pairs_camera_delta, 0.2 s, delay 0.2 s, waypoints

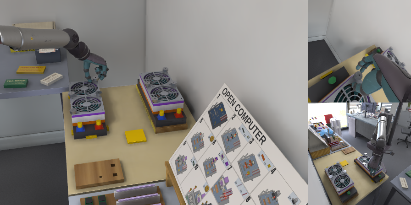R -248 -104 1539, -4 85 53, 77 -31 56, 36, tips 16 21 125, 24 73 126, 6 72 126, -10 40 63, -22 40 58. Base. Camera 848, 2 -84 -54

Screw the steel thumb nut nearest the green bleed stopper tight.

position x=+1 y=-3 z=-1 rotation rx=+2.1 ry=-43.8 rz=-27.8 grip=+1 thumb thumb_x=+0 thumb_y=+0 thumb_z=+0 index index_x=+0 index_y=+1 index_z=+0 middle middle_x=+0 middle_y=+0 middle_z=+0 ring ring_x=+0 ring_y=+0 ring_z=+3 little little_x=+0 little_y=-1 little_z=+1 | base forward=+0 left=+0 turn_left=+0.0
